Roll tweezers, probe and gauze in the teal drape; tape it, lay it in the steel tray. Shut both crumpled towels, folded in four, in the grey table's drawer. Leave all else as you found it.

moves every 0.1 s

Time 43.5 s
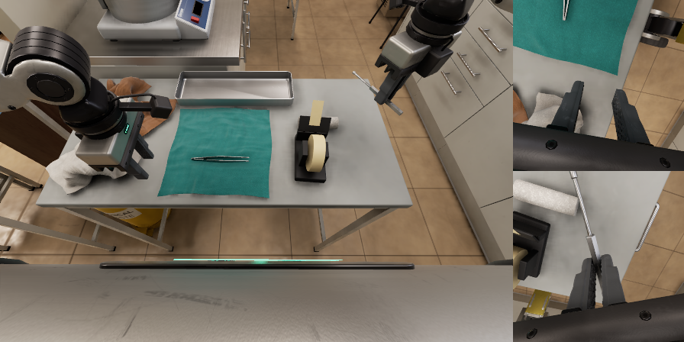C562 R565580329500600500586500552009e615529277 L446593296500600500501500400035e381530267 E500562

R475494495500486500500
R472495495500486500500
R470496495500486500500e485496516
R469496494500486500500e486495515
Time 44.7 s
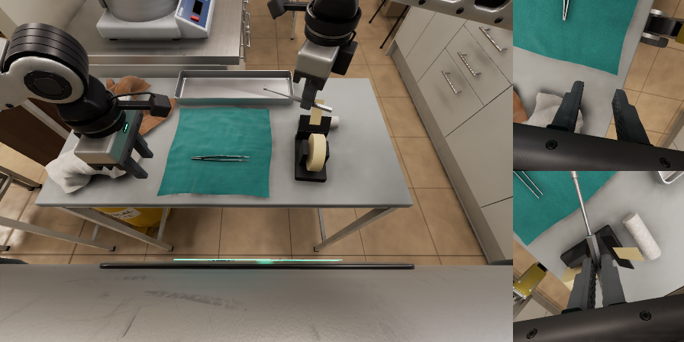C562 R524577322500600500540500592009e591528297 L446592296500600500501500400035e381530267 E500562

R464505496500490500500e469498514
R464507496500490500500
R465507495500490500500
R467509495500490500500
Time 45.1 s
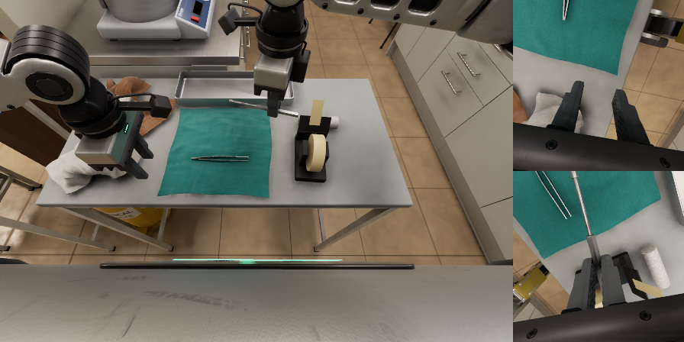C562 R508580320500600500525500597009e577528303 L446593296500600500501500400035e381530267 E500562

R469510497500490501500
R472511497500490501500
R475511497500490500500
R479513498500493500500
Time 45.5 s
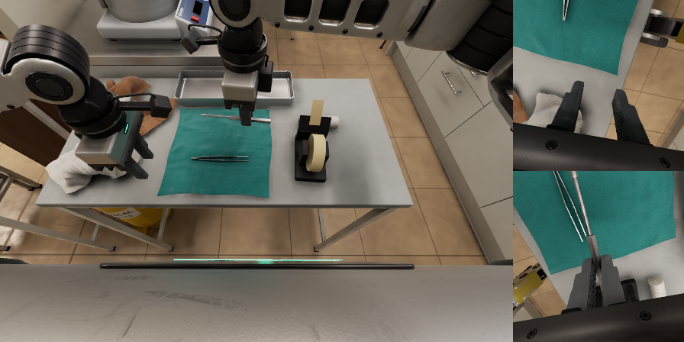C562 R495585318500600500510500600009e566531305 L446593296500600500501500400035e381530267 E500562

R482517499500495500500
R484522499500496500500
R485524499501497501500
R488525499501498501500
